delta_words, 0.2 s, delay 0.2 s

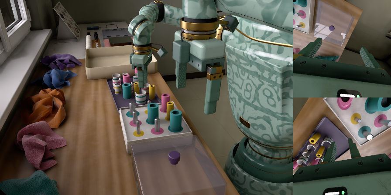R -24 413 903, 0 100 0, -27 0 -96, 34. L 93 243 469, 0 100 0, 34 0 -94, 110. Base. Camera 552, -1 47 88, 100 2 0

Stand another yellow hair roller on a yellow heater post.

R left 24 down 12 away 97 tipaway 1 L tipaway 0 B500500500
